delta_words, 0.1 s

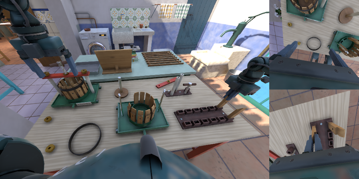R 543 389 352, 0 100 -1, 14 -1 -99, 7. L -293 189 296, -1 100 -2, 99 1 14, 110. Base. Head 7 43. Camera 509, 0 68 73, 100 0 0

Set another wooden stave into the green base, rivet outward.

R down 2 tipaway 0 close 7 L right 0 B500500500
